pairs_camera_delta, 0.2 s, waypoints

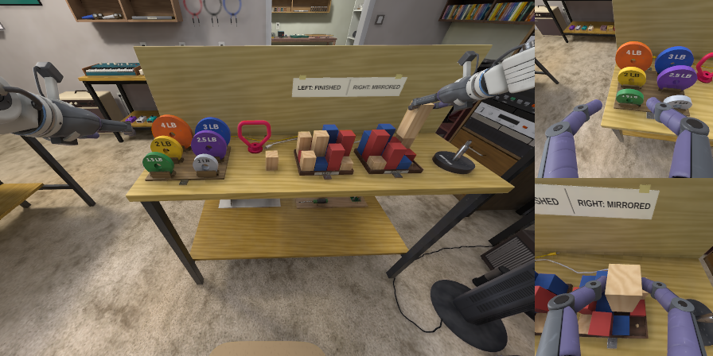R 469 -217 564, -2 -8 100, 100 -2 2, 36, tips 0 -26 146, 0 26 146. L -352 -101 418, -14 -8 99, 98 -12 13, 60, tips 0 39 146, 0 -37 147. Base. Head 0 41. Camera 422, 0 -75 -66

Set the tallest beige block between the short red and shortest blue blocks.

R: position x=+0 y=+17 z=+15 rotation rx=+0.1 ry=-0.2 rz=+0.1 grip=-15 thumb thumb_x=+0 thumb_y=+24 thumb_z=-9 index index_x=+0 index_y=-34 index_z=-15 | L: rotation rx=+0.0 ry=+0.0 rz=-0.1 grip=+1 thumb thumb_x=+0 thumb_y=+0 thumb_z=+0 index index_x=+0 index_y=+0 index_z=+0
